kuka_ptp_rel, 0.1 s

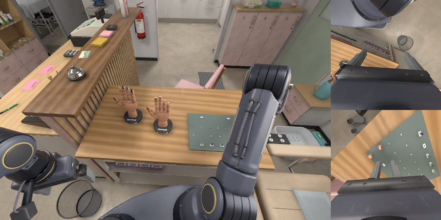R joints 20 39 -44 72 16 62 -98, 408 -590 125, 0 1 -100, -64 77 1, 29. L joints -32 -22 -6 128 -20 84 31, 221 213 292, 0 0 -100, 0 100 0, 110. Torso joints 547. Camera 46 -22 738, 63 -18 -76, -27 -96 0

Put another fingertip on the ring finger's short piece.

R: PTP_REL {A1 2.26, A2 1.77, A3 0.96, A4 -1.21, A5 0.89, A6 -0.87, A7 -0.75}
